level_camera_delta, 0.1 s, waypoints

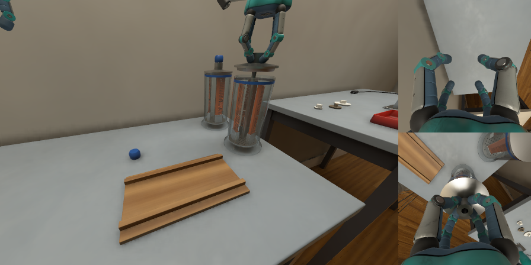R 133 -8 350, 1 100 4, 92 -2 39, 20, tips 0 -16 122, 17 0 122, 0 17 122, -17 0 122. L -376 -63 273, 1 100 0, 86 -1 -50, 65, tips 0 40 123, 39 0 123, 0 -39 123, -39 0 123. Base. Head -18 28. Camera 232, 0 47 88, 100 0 0

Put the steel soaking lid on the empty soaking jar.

R500510500506500498486t500524484i467498475m500467476r534498474 L499499500500500500501i501500500m500500500r500500500 E501499
